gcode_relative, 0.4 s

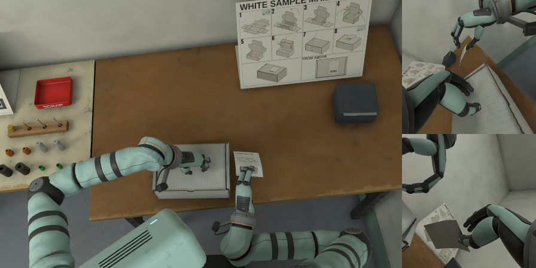R 388 -168 153, 84 -31 -45, 47 0 88, 18, tips 13 24 105, 18 54 105, 3 54 105. L 424 -19 112, 1 -1 -100, -26 97 -2, 26, tips 13 -20 104, 17 -59 105, 4 -59 105. Base. Camera 23 -119 1189, 43 7 -90, -3 -100 -9

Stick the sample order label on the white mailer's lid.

T1 G91 G1 X0.1 Y0.0 Z0.0 A0.0 B0.0 C0.0 S18.5
T2 G91 G1 X-1.2 Y0.3 Z-19.5 A0.0 B0.0 C0.0 S25.9
